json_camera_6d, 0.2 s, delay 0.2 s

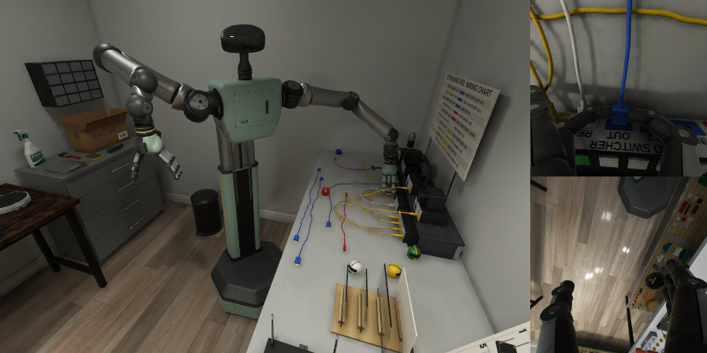R -382 -9 890, 2 88 47, 100 -6 6, 126, tips 0 -75 145, 23 74 147, 0 74 147, -23 74 147. L 712 58 1473, 10 91 39, 37 -40 84, 15, tips 0 19 128, 23 -102 130, 0 -14 131, -23 -103 129. Base. Camera 764, -2 -89 -46
{"right": {"position": [-0.382, -0.009, 0.890], "rotation": [-0.083, -0.464, 0.882, 0.996, -0.058, 0.063], "gripper": 0.126, "thumb": [0.000, -0.075, 0.145], "index": [0.023, 0.074, 0.147], "middle": [0.000, 0.074, 0.147], "ring": [-0.023, 0.074, 0.147]}, "left": {"position": [0.712, 0.058, 1.473], "rotation": [-0.925, -0.056, 0.377, 0.367, -0.400, 0.840], "gripper": 0.015, "thumb": [0.000, 0.019, 0.128], "index": [0.023, -0.102, 0.130], "middle": [0.000, -0.014, 0.131], "ring": [-0.023, -0.103, 0.129]}, "base": [0.000, 0.000, 0.000]}

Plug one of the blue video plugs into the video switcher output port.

{"right": {"position": [-0.380, -0.009, 0.889], "rotation": [-0.083, -0.465, 0.881, 0.996, -0.057, 0.064], "gripper": 0.126, "thumb": [0.000, -0.075, 0.145], "index": [0.023, 0.074, 0.147], "middle": [0.000, 0.074, 0.147], "ring": [-0.023, 0.074, 0.147]}, "left": {"position": [0.719, 0.060, 1.469], "rotation": [-0.934, -0.043, 0.356, 0.343, -0.397, 0.851], "gripper": 0.000, "thumb": [0.000, 0.009, 0.123], "index": [0.023, -0.104, 0.128], "middle": [0.000, 0.004, 0.120], "ring": [-0.023, -0.107, 0.125]}, "base": [0.000, 0.000, 0.000]}
